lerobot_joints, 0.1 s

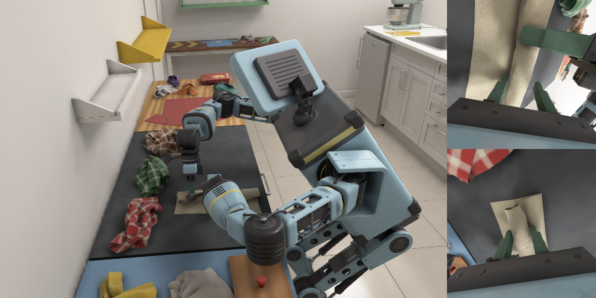R joints 136 21 -98 90 106 -70 68, 549 -8 836, 1 29 -96, -1 -96 -29, 35. L joints 127 41 -99 116 -71 34 -118, 466 -2 838, 0 -79 -61, -1 -61 79, 52. Torso joints 265. Base. Camera 476 1108 1600, -4 -88 -46, -100 7 -4
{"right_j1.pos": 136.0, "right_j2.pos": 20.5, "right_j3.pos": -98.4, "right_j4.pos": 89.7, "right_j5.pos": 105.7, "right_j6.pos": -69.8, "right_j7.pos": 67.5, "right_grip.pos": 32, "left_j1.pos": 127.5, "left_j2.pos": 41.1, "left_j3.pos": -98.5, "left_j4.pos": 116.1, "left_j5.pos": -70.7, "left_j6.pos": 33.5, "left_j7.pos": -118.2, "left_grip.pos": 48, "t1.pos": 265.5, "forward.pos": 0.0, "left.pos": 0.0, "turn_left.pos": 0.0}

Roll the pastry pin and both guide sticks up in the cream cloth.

{"right_j1.pos": 136.0, "right_j2.pos": 20.5, "right_j3.pos": -98.3, "right_j4.pos": 89.7, "right_j5.pos": 105.8, "right_j6.pos": -69.8, "right_j7.pos": 67.7, "right_grip.pos": 28, "left_j1.pos": 127.9, "left_j2.pos": 43.0, "left_j3.pos": -97.4, "left_j4.pos": 116.9, "left_j5.pos": -69.2, "left_j6.pos": 35.1, "left_j7.pos": -119.3, "left_grip.pos": 48, "t1.pos": 265.5, "forward.pos": 0.0, "left.pos": -0.1, "turn_left.pos": 0.0}
